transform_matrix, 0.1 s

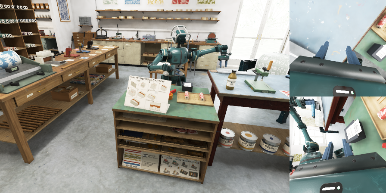R 511 -147 233, -25 88 -40, 50 -23 -83, 30. L 496 385 287, 26 1 -97, 0 -100 -1, 56. Base. Camera 2170 -809 786, -89 15 -44, 16 99 1
right matrix: 0.828 0.502 -0.247 0.511 0.405 -0.232 0.884 -0.147 0.387 -0.833 -0.396 0.233; gripper: 0.030
left matrix: 0.967 0.001 0.257 0.496 -0.001 -1.000 0.005 0.385 0.257 -0.005 -0.967 0.287; gripper: 0.056
base: 0.000 0.000 0.000

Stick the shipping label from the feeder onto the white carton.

right matrix: 0.828 0.503 -0.247 0.515 0.405 -0.232 0.885 -0.140 0.387 -0.833 -0.396 0.226
left matrix: 0.967 0.001 0.257 0.496 -0.001 -1.000 0.005 0.385 0.257 -0.005 -0.966 0.286
